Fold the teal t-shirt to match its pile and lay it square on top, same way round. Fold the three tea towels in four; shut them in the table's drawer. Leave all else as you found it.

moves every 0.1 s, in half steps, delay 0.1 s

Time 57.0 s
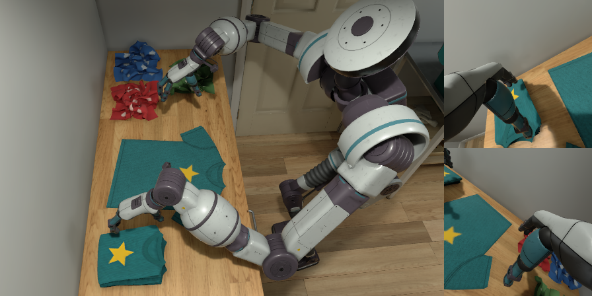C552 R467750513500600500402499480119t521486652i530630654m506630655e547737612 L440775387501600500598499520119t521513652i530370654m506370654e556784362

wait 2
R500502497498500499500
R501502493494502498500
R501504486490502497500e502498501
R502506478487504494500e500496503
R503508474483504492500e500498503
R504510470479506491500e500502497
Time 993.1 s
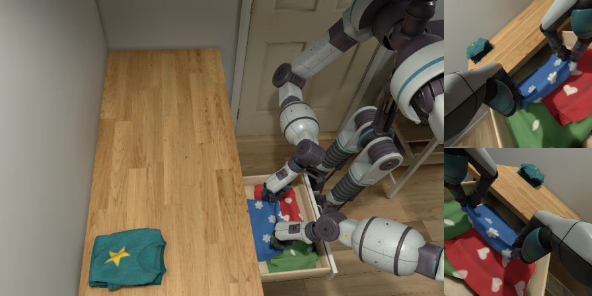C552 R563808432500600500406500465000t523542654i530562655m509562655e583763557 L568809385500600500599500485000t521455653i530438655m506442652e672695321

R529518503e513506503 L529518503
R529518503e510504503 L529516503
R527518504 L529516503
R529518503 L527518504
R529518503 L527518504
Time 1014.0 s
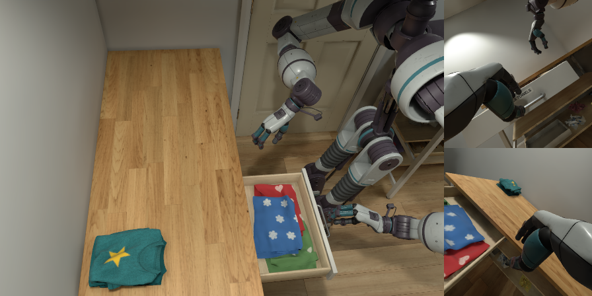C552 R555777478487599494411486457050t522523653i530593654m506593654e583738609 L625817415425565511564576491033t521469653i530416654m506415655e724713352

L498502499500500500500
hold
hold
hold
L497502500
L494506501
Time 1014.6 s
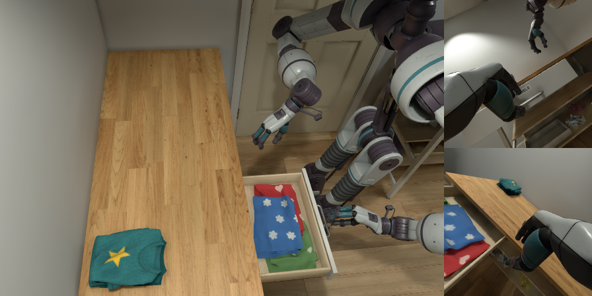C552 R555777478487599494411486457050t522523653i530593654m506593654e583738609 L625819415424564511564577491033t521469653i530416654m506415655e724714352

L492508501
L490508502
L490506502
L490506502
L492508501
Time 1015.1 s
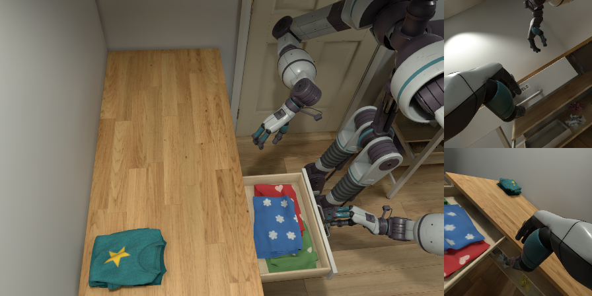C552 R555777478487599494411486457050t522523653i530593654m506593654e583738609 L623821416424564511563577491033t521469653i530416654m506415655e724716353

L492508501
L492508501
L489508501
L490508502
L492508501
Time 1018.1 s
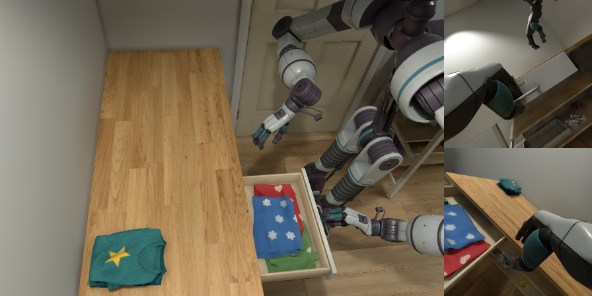C552 R555777478487599494411486457050t522523653i530593654m506593654e583738609 L618825417424564511564577491016t521463653i530425655m506427654e722721355

Lt500496500i500505500m500504500
Lt500496500i500500499m500505500
Lt500496500i500499499m500504500
Lt500496500m500505500
Lt500496500m500500499
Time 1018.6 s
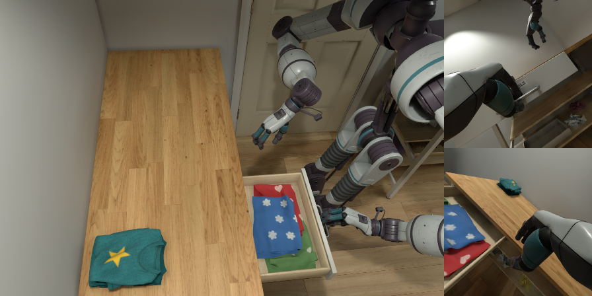C552 R555778478488599494411486457050t522523653i530593654m506593654e583738609 L618825416424564511564577491007t522457653i530426654m506433655e722721355

Lt500499500m500501499
Lt500494498i500505499m500503498
Lt501488496i500509498m500506498
Lt501484494i500511496m500507497
hold
Lt501486496i499509497
Lt501485495i499510497m501507497
Lt501486495i499509497
Lt501489497i500507498m501505498
Lt501487496i500508497m501506498
hold
Lt500489497i500507498m500505498
Lt500488496m500505497
hold
Lt500489497
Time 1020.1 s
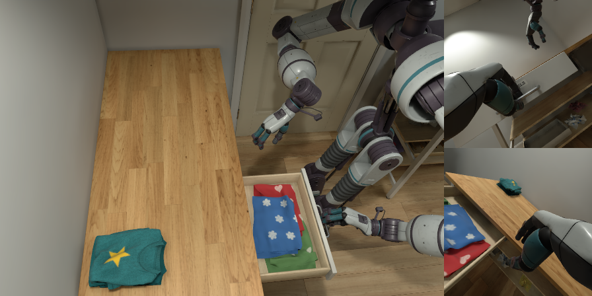C552 R555777478487599494411486457050t522523653i530593654m506593654e583738609 L618825416424564511564577491004t522455653i530428654m506434655e721721355

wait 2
L499500502t501489497
L492500501
L481500498
L471498497t501487495i500507497
L463496496t501485495i500506498m500503499
L453494495t501484494i500505498
L447494493
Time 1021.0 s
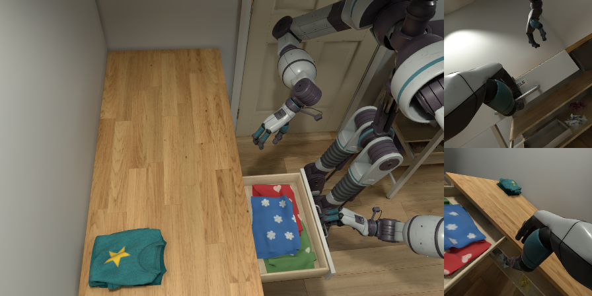C552 R556777478487599494411486457050t522523653i530593654m506593654e583738609 L614826416424564511564576491000t522455653i530433652m506439652e720723355

L444494493
L441494494
L441492494
L441492494
L443492495
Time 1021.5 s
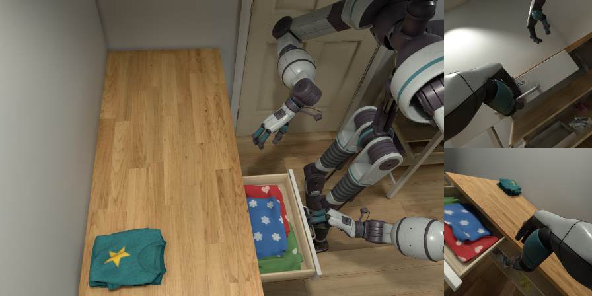C552 R555777478487599494411486457050t522523653i530593654m506593654e583738609 L600826414424564511564577491000t523454652i530433652m506439652e715727355

L443492495
L441492494
L441492494
L441492494
L443492495
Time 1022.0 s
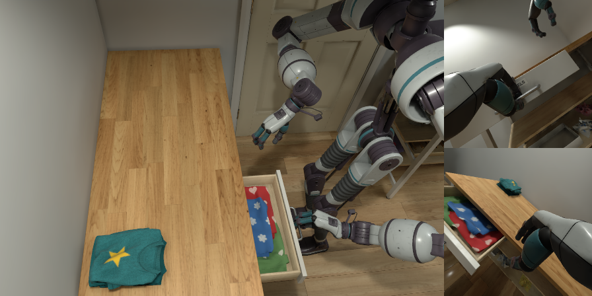C552 R555777478487599494411486457050t522523653i530593654m506593654e583738609 L588826413424564511564577491000t523454653i530433652m506439652e709732354

L444492493
L447492496
L453492495
L457492496
L461492497
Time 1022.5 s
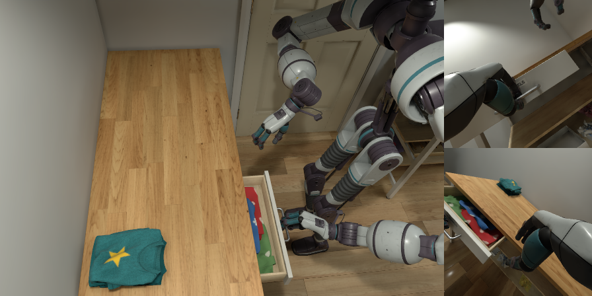C552 R555777478487599494411486457050t522523653i530593654m506593654e583738609 L575826412424564511564577491000t523454652i530433652m506439652e702736355

L467492496
hold
hold
hold
hold
hold
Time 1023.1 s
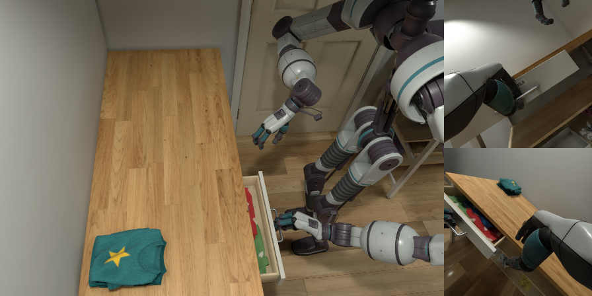C552 R555777478487599494411486457050t522523653i530593654m506593654e583738609 L569826411424564511564576491000t523454652i530433652m506439652e699738355

L494492501
L487492500
L476492498
L464492497
L457492496
L457492496
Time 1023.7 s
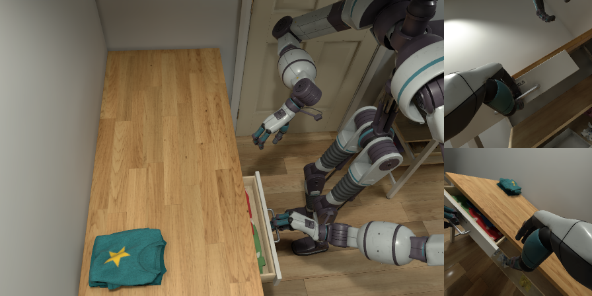C552 R555777478487599494411486457050t522523653i530593654m506593654e583738609 L564826410424564511564577491000t523454652i530433652m506439652e698739355

L457490496
L460490496
L461492497
L468492498
L474490497
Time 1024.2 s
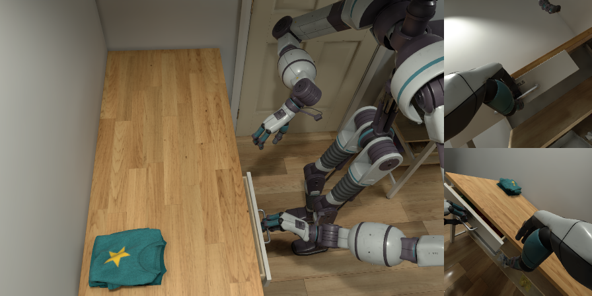C552 R555777478487599494411486457050t522523653i530593654m506593654e583738609 L555826409424564511564577491000t522454652i530433652m506439652e692743356

L481490498
hold
hold
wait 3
L490490500
L487490500
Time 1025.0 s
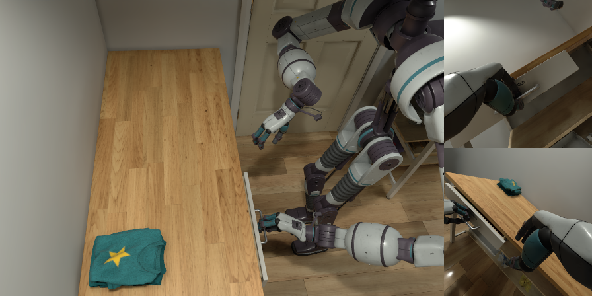C552 R555777478487599494411486457050t522523653i530593654m506593654e583738609 L553826409424565511564576491000t522454652i530433652m506439652e690744356

L483490499
L486490499
L486490499
L486490499
L486490499
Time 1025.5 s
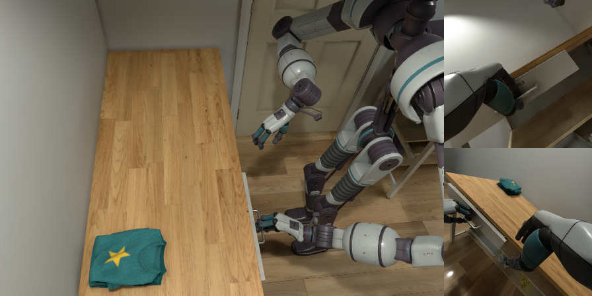C552 R555777478487599494411486457050t522523653i530593654m506593654e583738609 L550826409424565511564576491000t522454652i530433652m506439652e689744356

L487490500
L487490500
L487490500
L487490500
L488490498
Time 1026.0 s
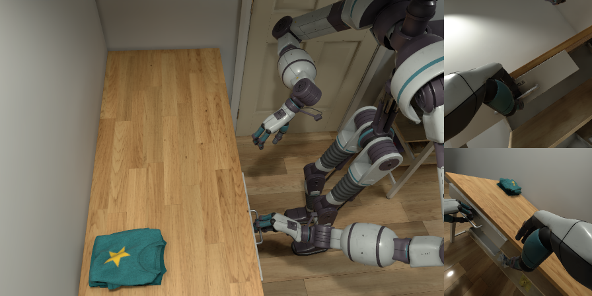C552 R555777478487599494411486457050t522523653i530593654m506593654e583738609 L549826409424565511564576491000t522454652i530433652m506439652e688745356

L488490498
L490490500
L490490500
L490490500
L490490500
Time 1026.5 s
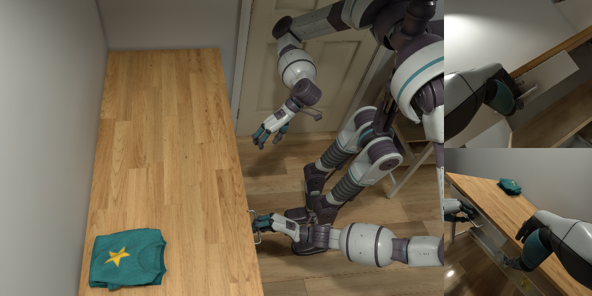C552 R555777478487599494411486457050t522523653i530593654m506593654e583738609 L547826408424565511564576491000t522454652i530433652m506439652e687745356

L490490500
L490490500
L490490500
L490490500
L490490500
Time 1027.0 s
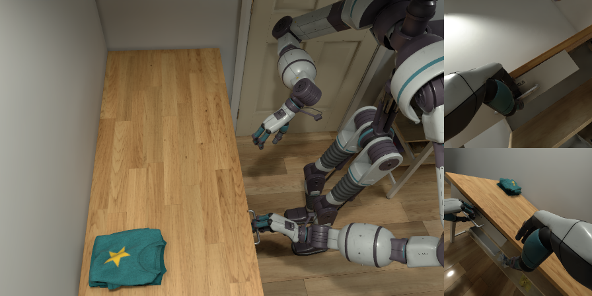C552 R555777478487599494411486457050t522523653i530593654m506593654e583738609 L546826408424565511564576491000t523454652i530433652m506439652e686746356

L490490500
L490490500
L490490500
L490490500
L489490501
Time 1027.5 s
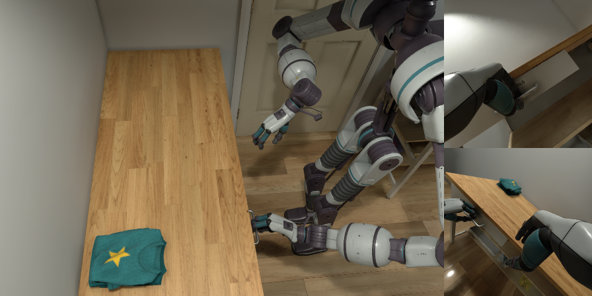C552 R555777478487599494411486457050t522523653i530593654m506593654e583738609 L545826408424565511564576491000t523454652i530433652m506439652e685746356

L487490500
Lt501484495
hold
L493490499i500501500
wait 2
L490490500
L488490498
L488490498
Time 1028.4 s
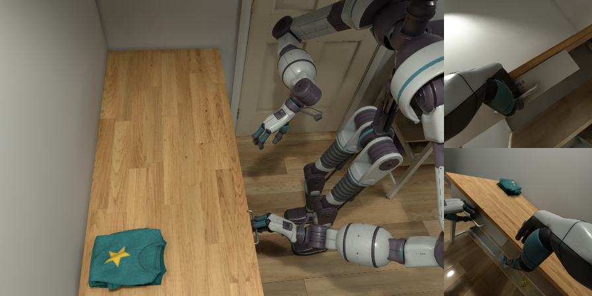C552 R555777478487599494411486457050t522523653i530593654m506593654e583738609 L544826408424565511564576491000t523455653i530435652m506440652e684746356

L488490498
L486490499i500502499
hold
Lm500499500
L500500500
hold
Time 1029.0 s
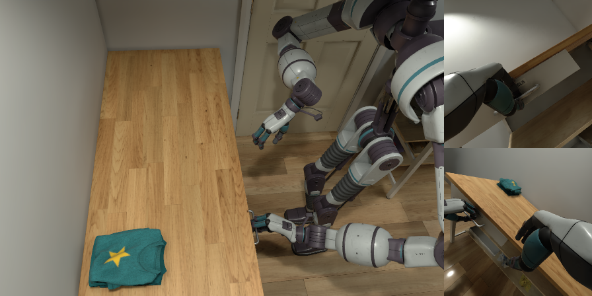C552 R556777478487599494411486457050t522523653i530593654m506593654e583738609 L544826408424564511564577491000t523455653i530437651m506441651e684747356

hold
Li500504498m500501500
Li500503499
hold
Lt500493498i500502500
Lt500501500i500501500m500499500
Li500499500
Lm500498500
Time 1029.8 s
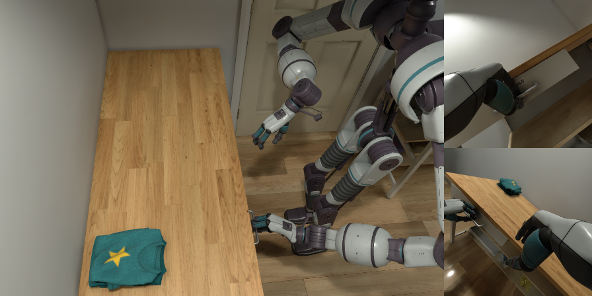C552 R555778478488599494411486457050t522523653i530593654m506593654e583738609 L544827408424564511564577491000t523453652i530435652m506440651e684747356

Lt500499499i500498499m500497500
Lt500499499i500498500
Lt500503499i500494500m500492501
Lt499509500i500488502m500482503
Lt499515500i500484502m500472504
Lt499511501i500487502m500471505
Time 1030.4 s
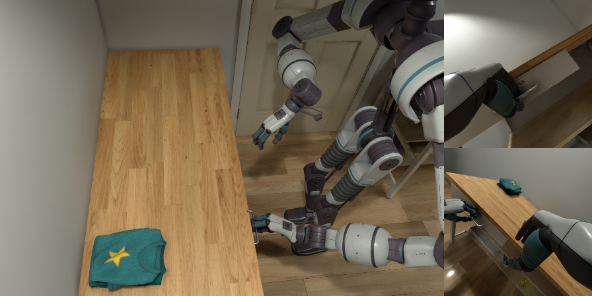C552 R556778478488599494411486457050t522523653i530593654m506593654e583738609 L544826408424564511564577491005t522458652i530428652m506437649e684747356

Lt500505501m500470505
Li500498501m499471506
Lm499472505
Lm499473505
Lm498472506
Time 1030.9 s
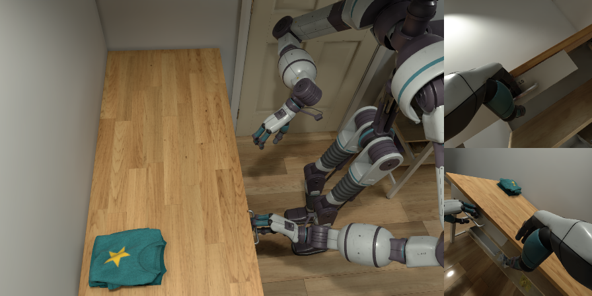C552 R556777478487599494411486457050t522523653i530593654m506593654e583739609 L546827408424564511563577491029t522469653i530415655m507424650e685746357

Lm498472506
Lm498471507
Lm498470507
Lm498468507
Lm498467507
Lm497467507
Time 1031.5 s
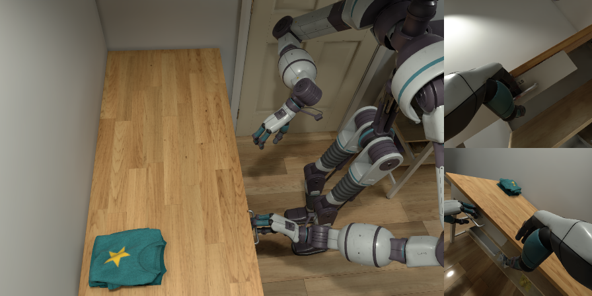C552 R556777478487599494411486457050t522523653i530593654m506593654e583738609 L546827408424564511563577491030t522468653i530416655m506420652e685747357

Lm497467506
Lm497467505
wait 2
L480488497m498468503
L487482494
L492478494
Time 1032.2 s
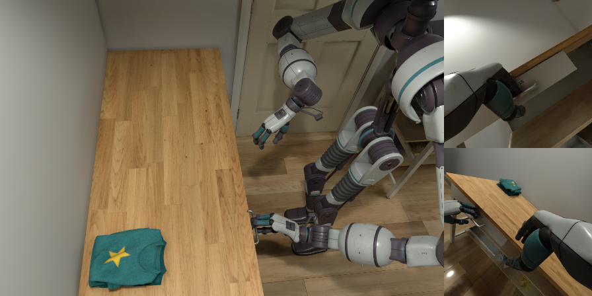C552 R556777478487599494411486457050t522523653i530593654m506593654e583738609 L547827409423563511563577491032t522468653i530416655m506416656e686746357

L501476493m498471502
L508474493m498475502
L515472491m499480502
L521464493m499486501
L529466495m499494500
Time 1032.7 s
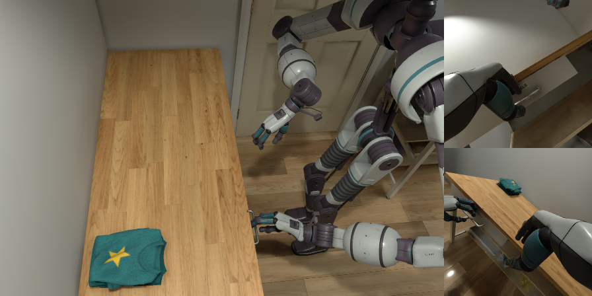C552 R555778478488599494411486457050t522523653i530593654m506593654e583738609 L550822408424564511563577491041t522468653i530416655m505399658e689742354

L537468499m499500500e531466481
L544468499m501519498e535466485
L549466503m502522497e537462483
L550464502m502518497e532460482
L547466502e529460483
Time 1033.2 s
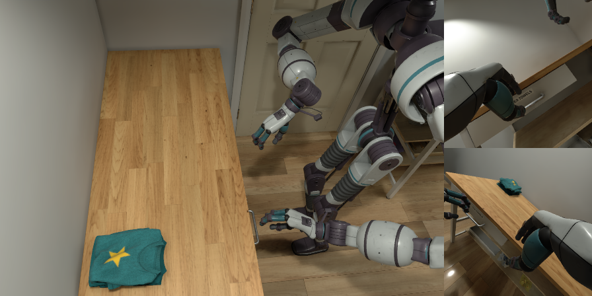C552 R556778478488599494411486457050t522523653i530593654m506593654e583738609 L560813407424565511564576491036t522468653i530416655m505408657e697733349

L543470501m500503499e527464486
L534474502
L529480503
L513486500
hold
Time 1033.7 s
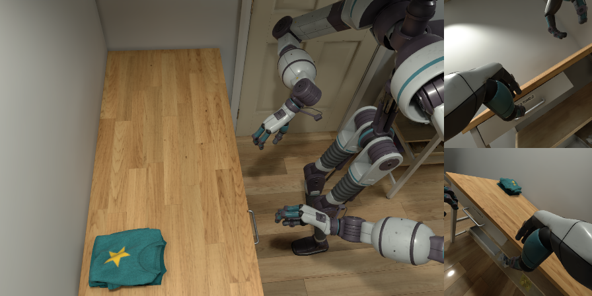C552 R556778478488599494411486457050t522523653i530593654m506593654e583739609 L571806407424565511564576491032t522468653i530416655m506416655e704724346

hold
L500500500
hold
hold
hold
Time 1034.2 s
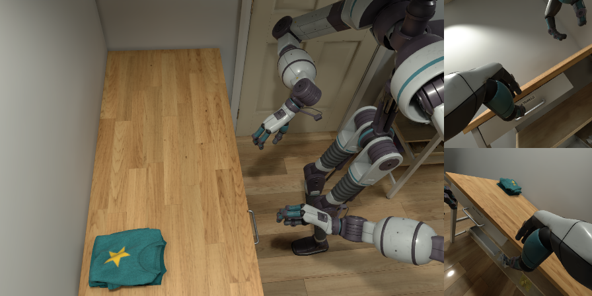C552 R555778478488599494411486457050t522523653i530593654m506593654e583739609 L572806407424564511564577491032t522468653i530416655m506416655e704724345

hold
hold
hold
hold
hold
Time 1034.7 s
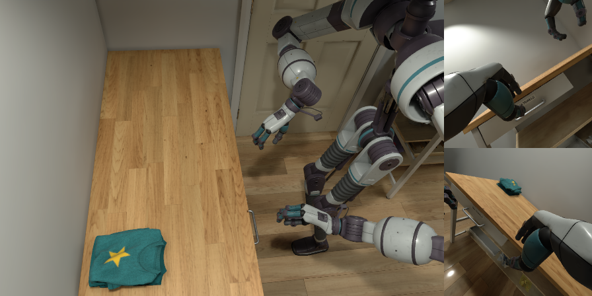C552 R556778478488599494411486457050t522523653i530593654m506593654e583739609 L572806407424564511564577491032t522468653i530416655m506416655e704724345

done
